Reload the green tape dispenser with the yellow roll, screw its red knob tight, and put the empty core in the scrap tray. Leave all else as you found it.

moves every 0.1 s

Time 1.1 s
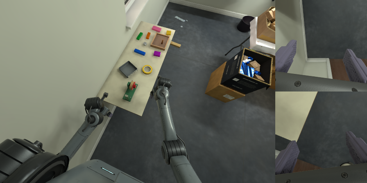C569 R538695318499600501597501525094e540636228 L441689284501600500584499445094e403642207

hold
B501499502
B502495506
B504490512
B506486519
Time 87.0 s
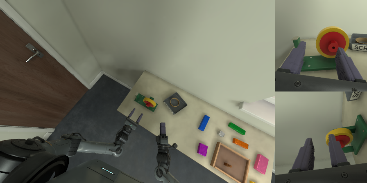C569 R544696264509500600500600500031e577643159 L502701287555500583580527447060e411651236

done
